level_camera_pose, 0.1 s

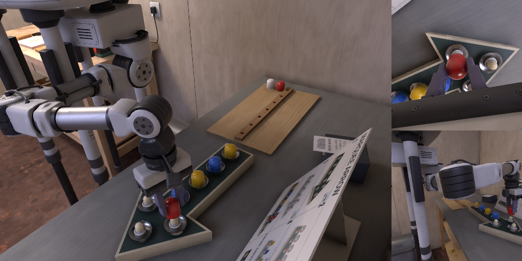R -90 483 422, 5 100 -7, -81 0 -59, 34. Base. Camera 597, -4 56 83, 100 7 0
R477621355505600493419500441034 B500500500

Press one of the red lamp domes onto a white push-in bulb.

R478622355505600493419500441000
